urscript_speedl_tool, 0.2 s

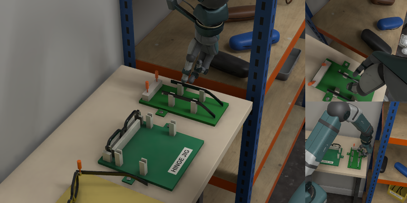R 67 712 997, -44 82 -37, 49 56 67, 10, tips 15 29 124, 15 64 125, 6 44 75. Camera 775, -2 62 79, 100 3 0

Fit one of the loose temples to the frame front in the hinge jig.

speedl(in_tool([-0.014, 0.029, 0.047, 0.00, 0.00, 0.00]), a=5)
rq_move(228)
set_thumb([0.000, 0.000, 0.000])
set_index([0.000, 0.000, 0.000])
set_middle([0.000, 0.000, 0.000])
